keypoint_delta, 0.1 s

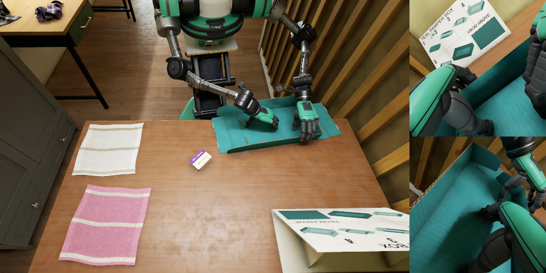R 254 759 559, 4 100 -1, 99 -4 12, 96, tips 15 -14 122, 21 106 124, 4 106 125, -13 107 122, -28 104 102. L 405 738 498, 0 91 -41, -4 41 91, 70, tips 15 -4 125, 21 -89 125, 4 -89 125, -12 -90 122, -27 -90 109. Base. Camera 774, 0 84 55, 100 0 0

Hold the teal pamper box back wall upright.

R496523498508502505496500502t503506501i500500500m499498501 L502509498500499497499503505t500500500i500503500m499500500r500500500l500498500 B500500500
